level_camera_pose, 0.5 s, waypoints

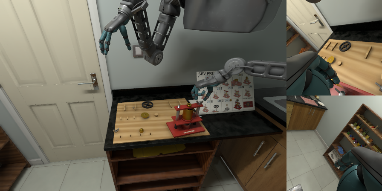R -114 124 600, 0 100 0, -81 0 -58, 96, tips 15 -12 123, 21 106 124, 4 106 125, -13 107 122. L 306 386 610, 1 100 1, 90 -1 -44, 27, tips 15 -26 125, 23 -68 126, 6 -68 126, -10 -40 66. Base. Camera 1465, -1 51 86, 100 2 0
R471531400500600500419500442096t500500500i500500500m500500500r500500500 L576597402501600501590499456027t500500500i500500500m500500500r500500500 B500500500

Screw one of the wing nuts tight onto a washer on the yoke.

L576596403501600500576499565027m500500499r500500499
